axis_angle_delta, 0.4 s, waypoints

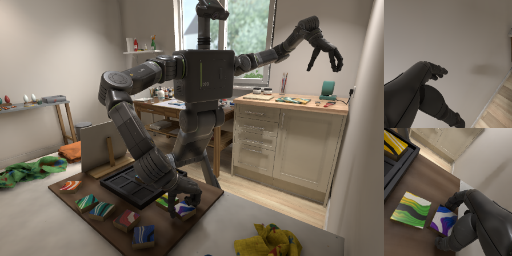R 429 -353 34, 0 0 -100, -22 98 0, 68, tips 15 6 124, 24 88 125, 7 88 125, -10 40 66, -21 39 60. L 363 397 430, 1 0 -100, -100 0 -1, 96, tips 15 12 123, 21 -106 124, 4 -106 125, -13 -107 122, -28 -104 102. Base. Camera 898 -575 470, -83 46 -31, 49 87 -2

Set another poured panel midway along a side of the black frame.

right position: 0.0 0.0 0.0; rotation: 0.55 0.19 0.82 0.6; gripper: 5.6; thumb: 0.0 0.7 0.0; index: 0.0 -0.5 0.0; middle: 0.0 -0.5 0.0; ring: 0.0 -0.1 -0.1; little: 0.1 0.0 -0.1
left position: 0.0 0.0 0.0; rotation: -0.04 0.99 0.12 0.4
base: 0.0 0.0 0.0
